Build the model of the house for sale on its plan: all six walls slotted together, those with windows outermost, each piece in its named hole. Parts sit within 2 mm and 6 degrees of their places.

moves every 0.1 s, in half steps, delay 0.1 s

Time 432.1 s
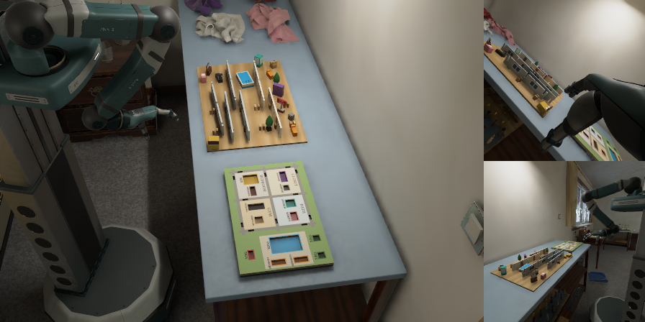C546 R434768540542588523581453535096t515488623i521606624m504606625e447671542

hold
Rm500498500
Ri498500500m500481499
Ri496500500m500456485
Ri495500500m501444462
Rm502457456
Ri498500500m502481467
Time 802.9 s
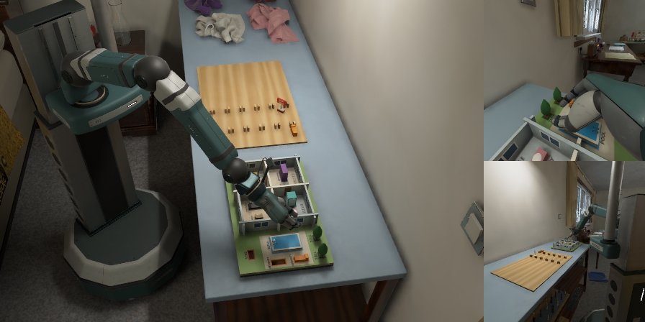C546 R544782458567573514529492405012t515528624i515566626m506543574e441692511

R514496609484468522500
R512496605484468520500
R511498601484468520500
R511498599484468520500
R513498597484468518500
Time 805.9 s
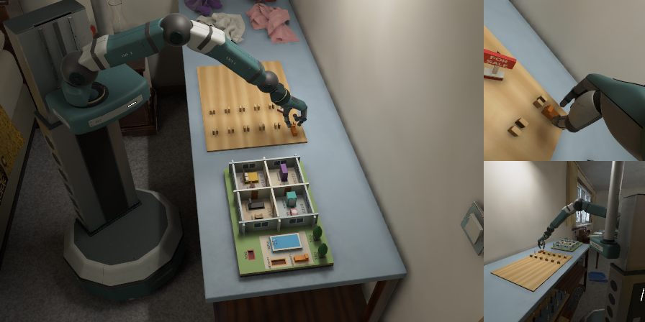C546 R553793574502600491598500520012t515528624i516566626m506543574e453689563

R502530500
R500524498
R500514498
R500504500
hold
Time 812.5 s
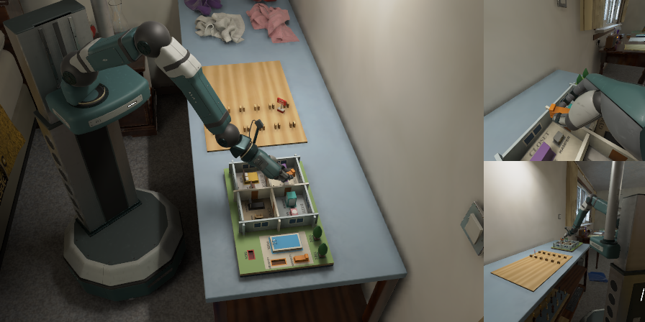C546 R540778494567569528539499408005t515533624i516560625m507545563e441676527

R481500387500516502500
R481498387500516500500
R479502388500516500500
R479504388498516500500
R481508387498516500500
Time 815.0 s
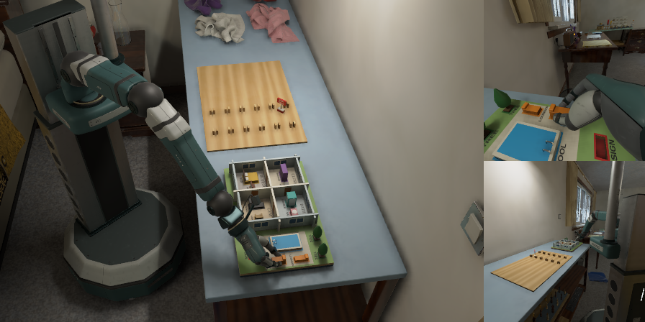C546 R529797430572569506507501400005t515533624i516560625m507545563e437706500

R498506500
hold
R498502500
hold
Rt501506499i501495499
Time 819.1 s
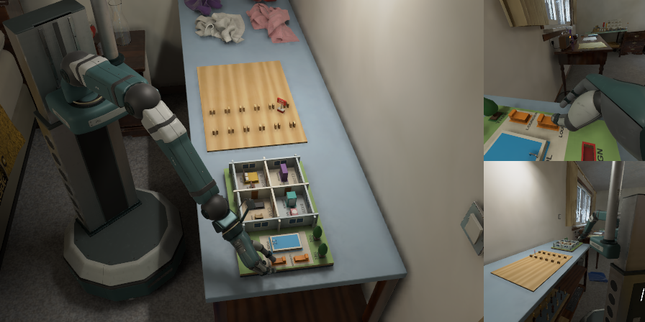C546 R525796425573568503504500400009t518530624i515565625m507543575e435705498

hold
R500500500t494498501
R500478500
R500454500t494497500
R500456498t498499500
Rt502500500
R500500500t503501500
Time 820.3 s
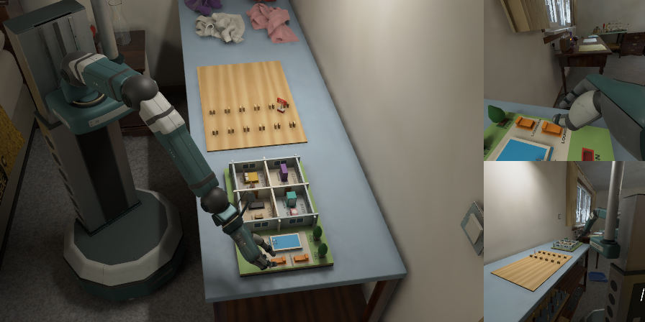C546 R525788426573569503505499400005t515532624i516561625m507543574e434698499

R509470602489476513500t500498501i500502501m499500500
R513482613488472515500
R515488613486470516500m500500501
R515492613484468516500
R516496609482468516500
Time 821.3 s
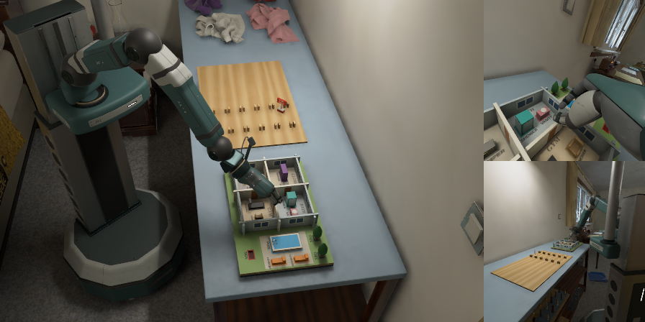C546 R530780476549587512553481417003t515533624i516560625m506543574e437675520

R512498589481468514500
R512498587481468512500
R512498587481468512500
R510500587481468510500
R510498585481468510500
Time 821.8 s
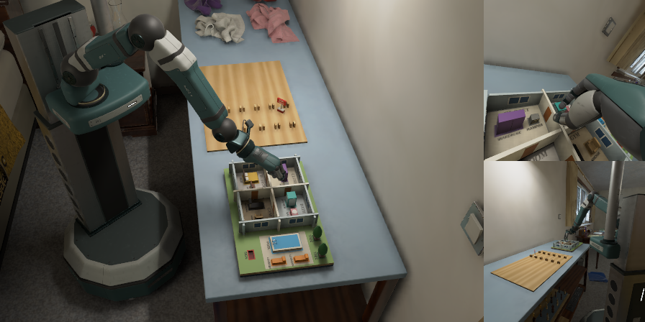C546 R532780498535593508576476439003t515533624i516560625m506543574e438670529

R509500583479468510500
R509500583479468510500
R509498583479468508500
R509498583481468508500
R509500583481468508500
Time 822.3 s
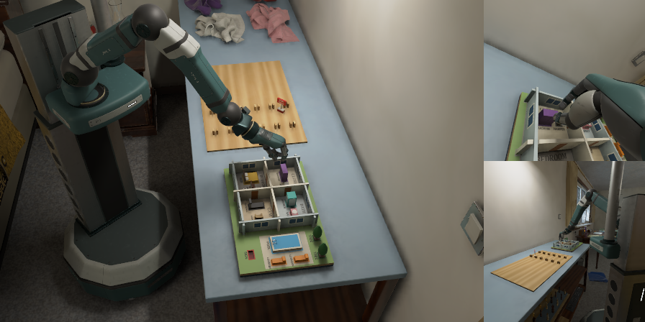C546 R534780518526597499591475468003t515533624i516560625m506543574e439668539

R507500584481466506500
R507500584479466506500
R507500584481466506500
R508500586480466504500
R508500586480466504500
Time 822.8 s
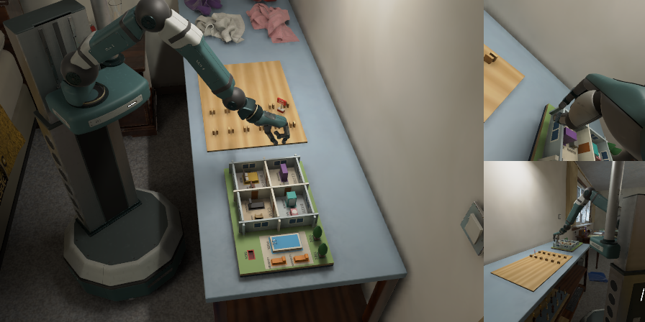C546 R536780538522597488598478501003t515533624i516560625m506543574e440667548

R506500586480466504500
R506500588480466502500
R506500590480466502500
R506500590482466502500
R507502594482466502500
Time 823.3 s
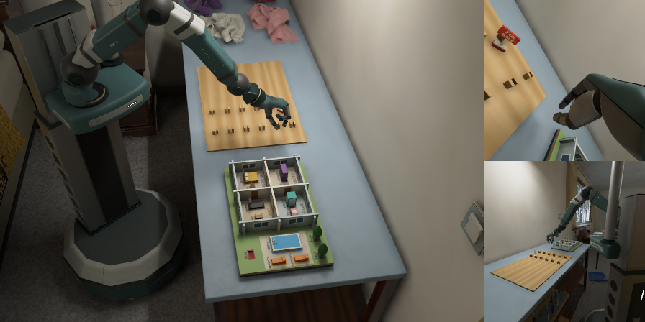C546 R538780559524594477593484533003t515533624i516560625m506543574e441667557

R505502596482466500500
R505502600482466500500
R505502602482466500500
R504506608482464498500
R504510610484466498500
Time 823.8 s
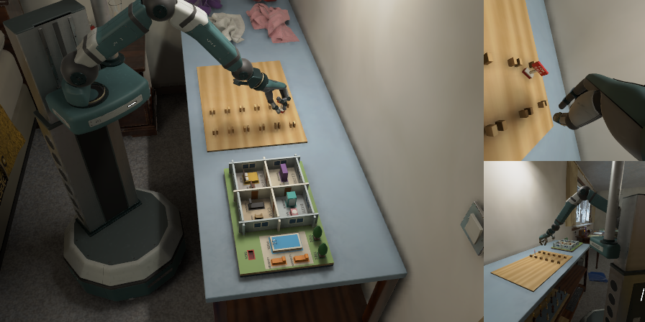C546 R540780583532590470579493561003t515533624i516560625m506543574e442670568

R506518606486470498500
R504524590490476499500
R502518556494484499500
R501506524
R498500504
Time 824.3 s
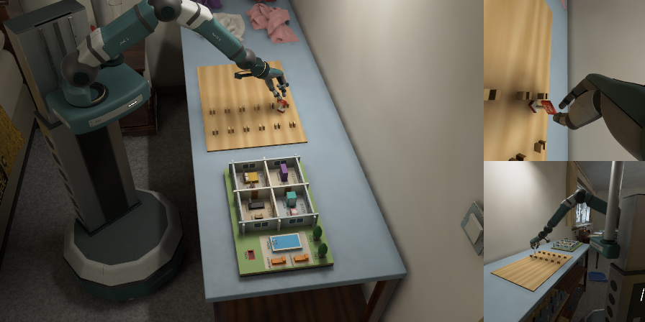C546 R542784606540586468562501579003t515533624i516560625m506543574e444677578

hold
hold
hold
R500514500
R500526500500500498500
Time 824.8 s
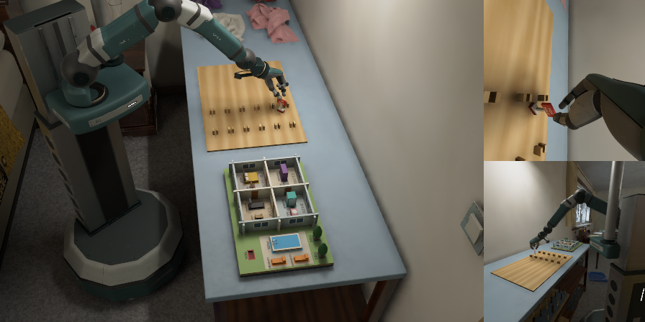C546 R542784606541586468561500579003t515533624i516560625m506543574e444677579

R500530500
R500524500
R500512500
hold
R498500500
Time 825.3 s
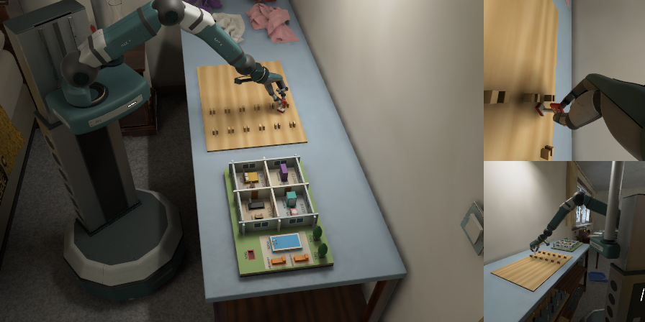C546 R542790606541585468561500579003t515533624i516560625m506543574e446681579

hold
Rt500505500i500495500
R500500500
Rt500505500i500495500
Rt500505500i501495500
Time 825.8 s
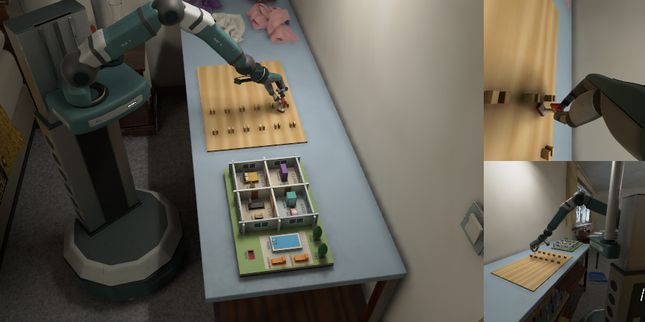C546 R542790606541585468561500579000t515537624i516557626m506543574e446681579

Rt500502499i500497499
Rt501503498i501496498m500500497
R500496500t501505498i501495498
R500478500t501506499i501494499m500500497
R500454498t500506499m500500497
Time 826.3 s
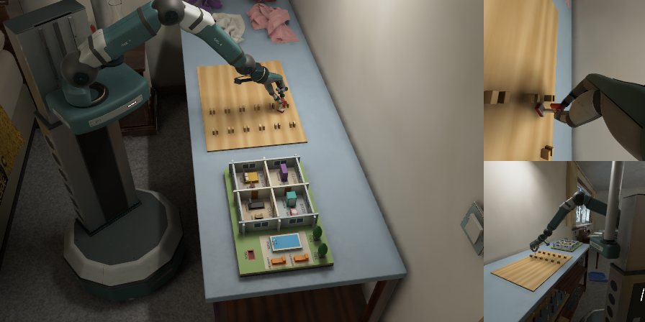C546 R542790606541585468561500579000t515538624i516555625m506543572e446680579

R495426491
R492412479500502500500
R483416458500506500500
R475432436500510500500
R469458417500512500500
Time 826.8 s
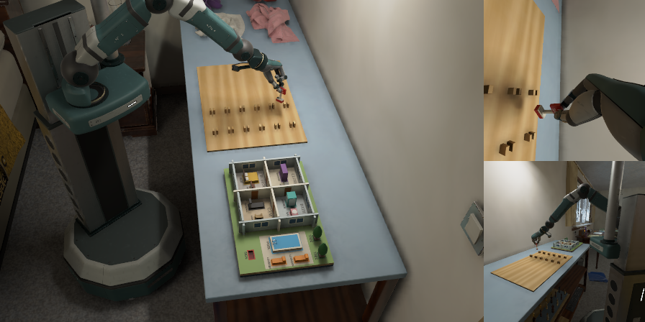C546 R540773602541585468562500578000t515538624i516555626m506543569e439668576

R463478406500514502500
R463494400500516502500
R465498405500516500500
R477500438
hold
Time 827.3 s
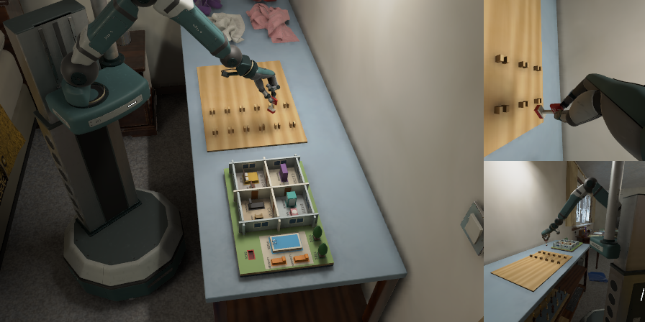C546 R530767578537585463572499569000t515538625i516555626m506543569e432658566

hold
hold
hold
R500500498
B500500497
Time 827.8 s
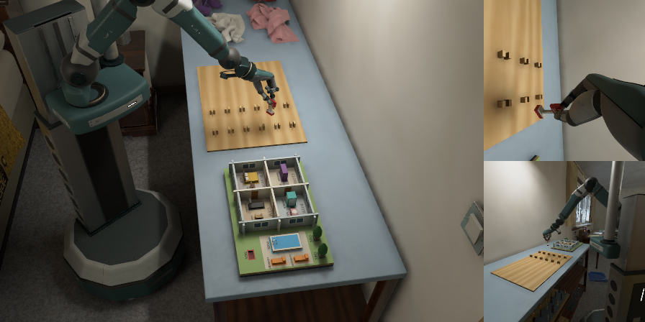C546 R530767577536585462572500569000t515538625i516555626m506543569e431657565

B500500488
B500500474
R500500498 B500500460
R500500496 B500500447
B500500437
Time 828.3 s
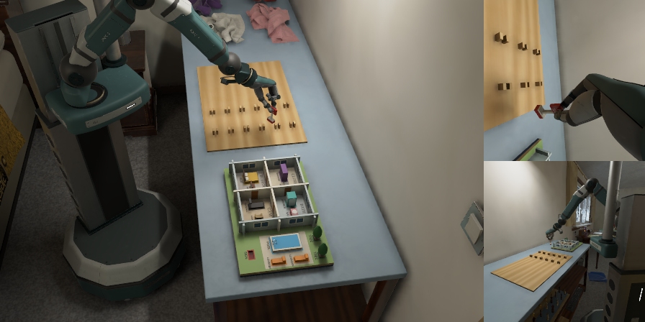C546 R530767563533585459578500563000t515538625i516555626m506543569e431657561

B500500429
R500498498 B500500423
B500500420
Rt502505499i501494498m500500499 B500500420
B500500422
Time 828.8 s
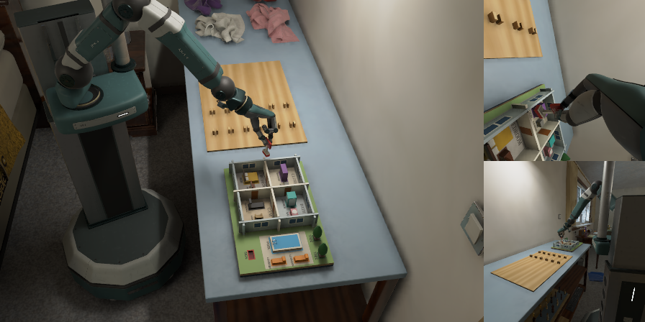C546 R523767519521585452592500540000t515538625i516555626m506543569e427657544

R500500500500500500500 B500500427
B500500434
B500500444
B500500455
R500500502 B500500469
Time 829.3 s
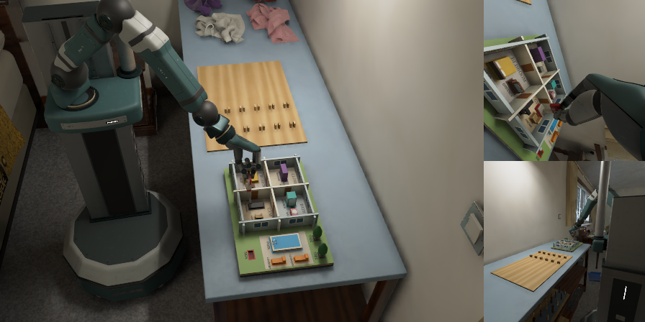C546 R508767483509585448598500517000t516538625i516555626m506543568e420657529

B500500483
R500500502 B503500495
R500500502 B513500500
R500500500 B528500501
B543500501
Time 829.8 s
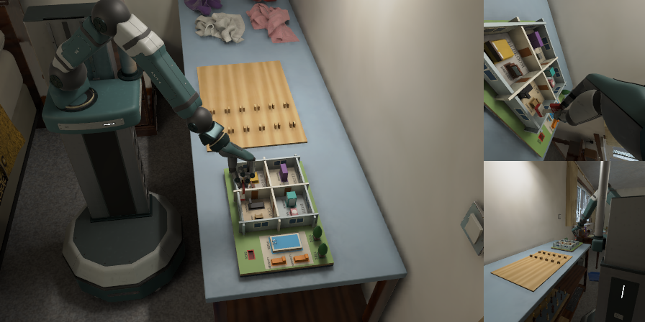C546 R504767475507585448599500513000t516538625i516555626m506543568e417657524

B554500501
B561500501
B564500501
B563500501
B558500501
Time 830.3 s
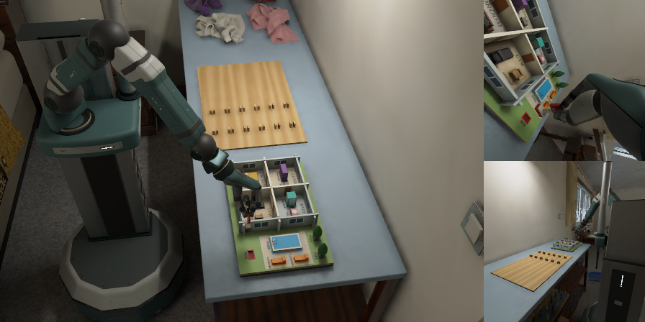C546 R508767446507585448599500514000t516538625i516555626m506543568e421657497

B548500501
R500498502500500500500 B535500501
B520500500
R498498504
hold
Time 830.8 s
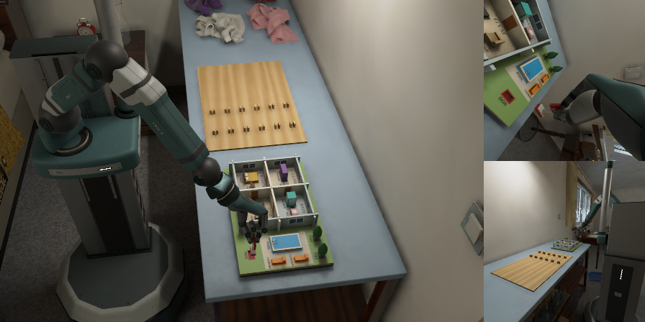C546 R512767427507585449599500514000t516538625i516555626m506543568e424657475

hold
hold
hold
R496500521502500496500
R495506541503500492500
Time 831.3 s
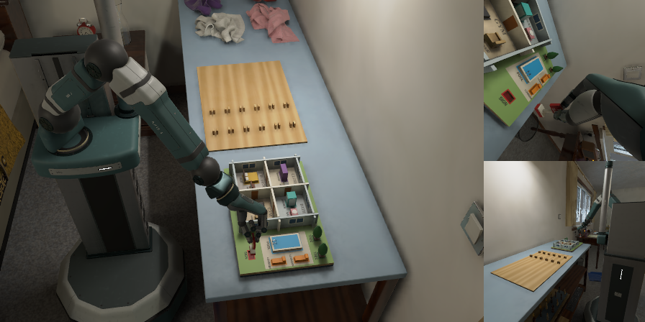C546 R511767428508585448599499514000t516538625i516555626m506543568e424657475

R493534545503498492500
R496564533501498494500
R498582518
R499576510502500498500
R498548504
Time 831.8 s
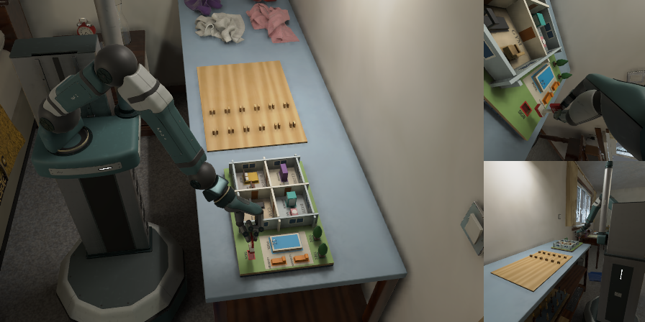C546 R510780436512586450599494514000t516538625i516555626m506543568e429661476

hold
hold
hold
R500500500
R500502500
R500506500
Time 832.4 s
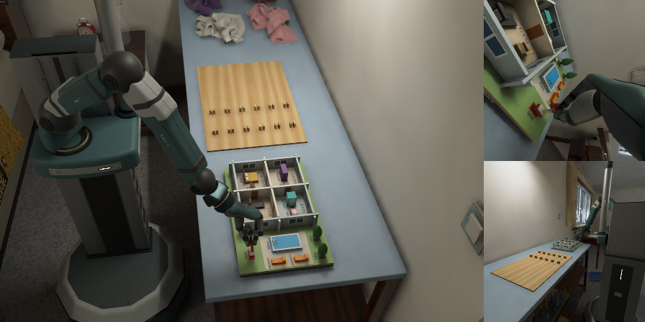C546 R510784436513586450599494514000t516538625i516555626m506543568e432665475

R500512502498498500500
R500514502
R500512500
R500508500
R500508500
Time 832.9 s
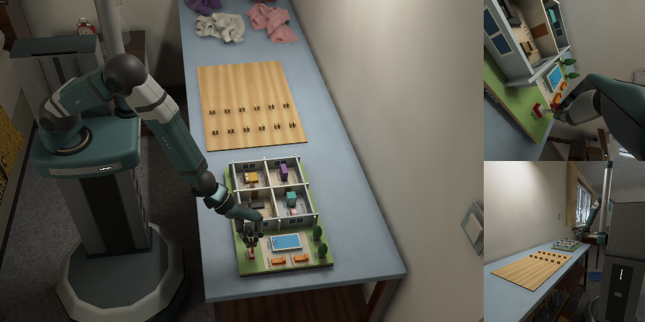C546 R510787437513585450599494515000t516538625i516555626m506543568e433666474

R500510502498498500500
R500512502t500506498
R500508502498498502500
R500502500
hold
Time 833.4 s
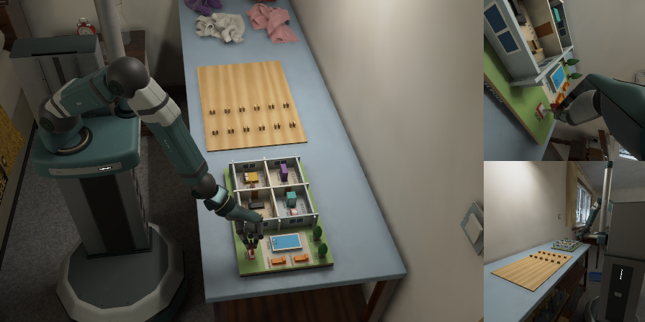C546 R511789437513585449599495516000t515538625i516555626m506543568e435668474

hold
Rt500503499i500497499
Rt500500501i500499500
Rt500498500i500502500
Rt500496500i500504500
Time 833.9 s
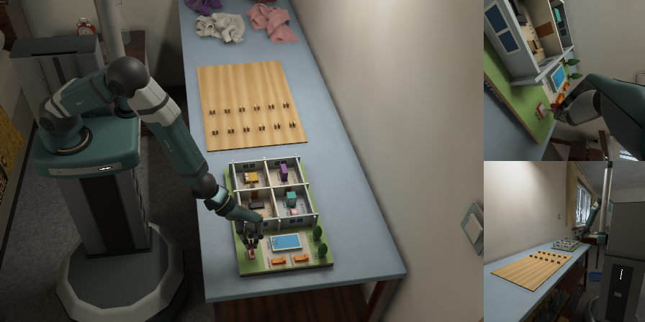C546 R510789437513585449599495517000t515537625i516556626m506543568e435668474

Rt500495499i499506499m500500502
hold
Rt500499500i499503500m500499503
Ri500501500m500500502
Rt500501500m500500502
Ri500499500m500500502
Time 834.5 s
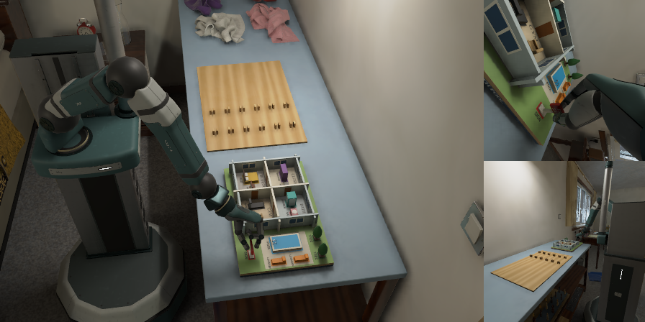C546 R511789437513585449599495516005t515533625i515561626m506543571e435668474

R500490500m500500502
R498474500
R498456500
R498442500
R500448500
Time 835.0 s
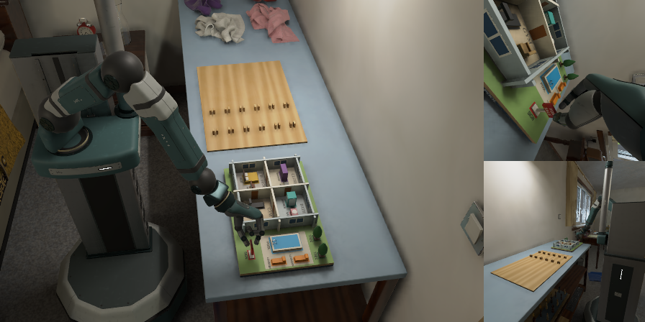C546 R510783437513585449598495517003t515533625i515560626m506543574e432665475

R500472500
hold
hold
hold
R498468500t500489500i500511500
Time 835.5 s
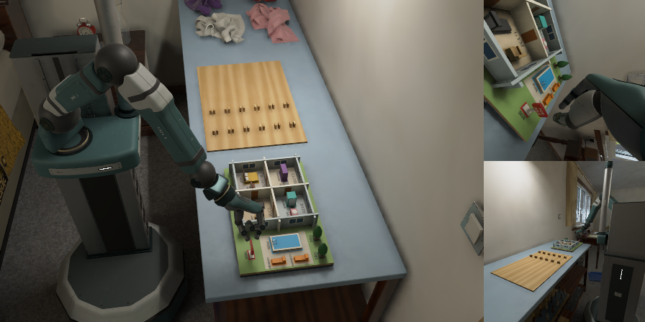C546 R510778437513585449599495517003t515533625i515560626m506543574e429661477

R496436502t500484500i500516500
R481416508
R464422516
R442440525500500500500
R427462534
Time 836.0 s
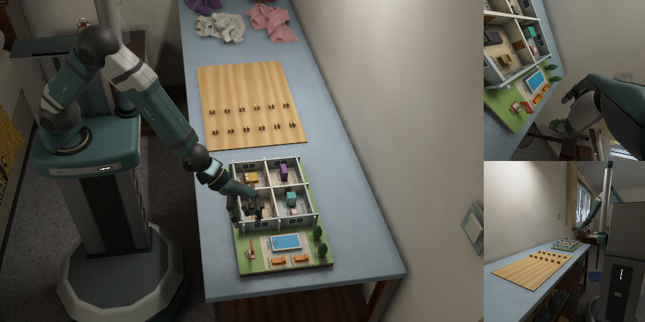C546 R506762439513585449598495517026t515518625i515576626m506543574e419651481

R416482538
R414494538
R418500537
R427500532
R454500519
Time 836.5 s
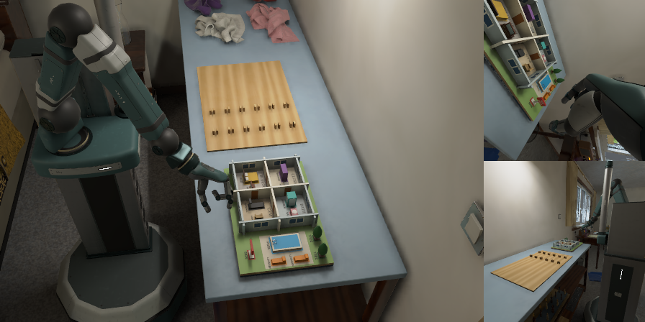C546 R485758449514585449598494517027t515518625i515576626m506543574e404642488

hold
R498502500
hold
R498500500500500500500
R500500500
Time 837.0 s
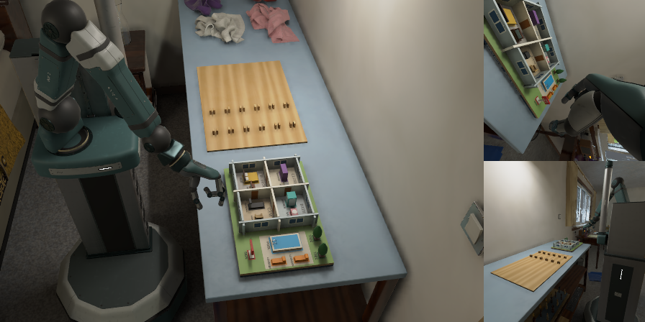C546 R481758451513585449598495517027t515518625i515576626m506543574e401640489

hold
hold
hold
hold
hold
